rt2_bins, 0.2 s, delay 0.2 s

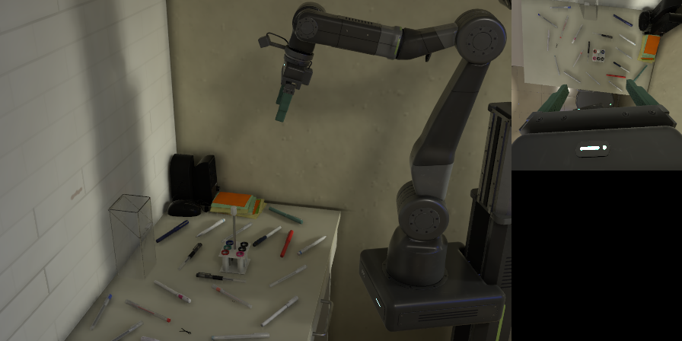R 385 -155 473, 29 -5 -96, -18 -98 0, 110. Base. Camera 630 1256 977, -12 -90 -43, -99 13 -1

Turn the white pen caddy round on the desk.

0 141 125 100 129 132 123 93 128 128 128
